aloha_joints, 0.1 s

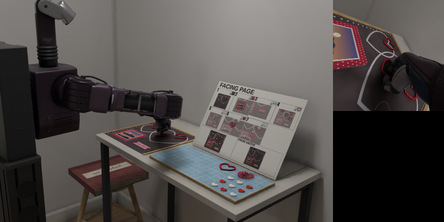R joints 78 23 -97 84 56 -46 40, 574 19 2, 0 0 -100, 83 56 0, 6, tips 15 26 90, 15 53 92, 5 36 62, -8 34 55, -18 33 49. Torso joints 597. Base. Camera -481 -1122 564, 67 69 -27, 72 -69 1
[1.359, 0.408, -1.691, 1.471, 0.978, -0.807, 0.706, 0.08, 0.015, 0.026, 0.090, 0.015, 0.053, 0.092, 0.005, 0.036, 0.062, -0.008, 0.034, 0.055, -0.018, 0.033, 0.049, 0.597, 0.000, 0.000, 0.000]

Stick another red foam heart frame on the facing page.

[1.369, 0.411, -1.685, 1.481, 0.988, -0.819, 0.704, 0.08, 0.015, 0.026, 0.090, 0.015, 0.053, 0.092, 0.005, 0.037, 0.062, -0.008, 0.034, 0.055, -0.018, 0.033, 0.049, 0.597, 0.000, 0.000, 0.000]
